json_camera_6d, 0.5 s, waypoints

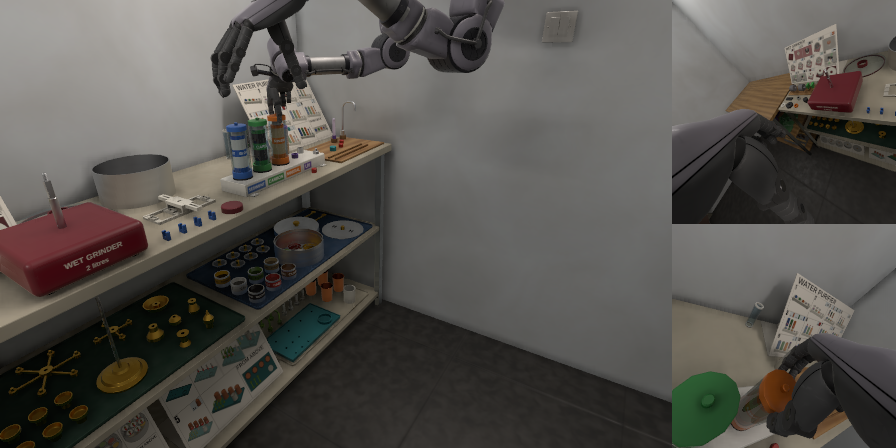R -190 -342 1308, 3 90 43, -29 -41 87, 51, tips 11 12 124, 23 79 126, 5 78 125, -12 43 56, -28 40 50. L -110 -212 620, 3 90 42, 94 -17 30, 96, tips 15 12 123, 26 -105 124, 5 -106 125, -16 -106 122, -40 -102 103. Base. Camera 1252, -3 -91 -42
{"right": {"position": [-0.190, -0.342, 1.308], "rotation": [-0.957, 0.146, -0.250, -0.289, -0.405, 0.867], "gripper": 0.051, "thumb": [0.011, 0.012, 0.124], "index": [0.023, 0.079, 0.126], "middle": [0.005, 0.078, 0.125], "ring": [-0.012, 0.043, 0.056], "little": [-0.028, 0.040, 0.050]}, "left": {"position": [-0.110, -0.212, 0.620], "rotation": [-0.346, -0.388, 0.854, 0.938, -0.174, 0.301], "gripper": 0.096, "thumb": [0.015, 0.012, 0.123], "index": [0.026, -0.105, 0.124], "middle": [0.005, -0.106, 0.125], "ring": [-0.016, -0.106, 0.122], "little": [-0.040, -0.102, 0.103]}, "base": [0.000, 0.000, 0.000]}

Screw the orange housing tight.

{"right": {"position": [-0.190, -0.342, 1.308], "rotation": [-0.960, 0.143, -0.242, -0.280, -0.404, 0.871], "gripper": 0.059, "thumb": [0.012, 0.007, 0.124], "index": [0.024, 0.083, 0.126], "middle": [0.005, 0.083, 0.126], "ring": [-0.012, 0.043, 0.056], "little": [-0.027, 0.039, 0.051]}, "left": {"position": [-0.111, -0.212, 0.620], "rotation": [-0.346, -0.389, 0.854, 0.938, -0.174, 0.301], "gripper": 0.096, "thumb": [0.015, 0.012, 0.123], "index": [0.026, -0.105, 0.124], "middle": [0.005, -0.106, 0.125], "ring": [-0.016, -0.106, 0.122], "little": [-0.040, -0.102, 0.103]}, "base": [0.000, 0.000, 0.000]}
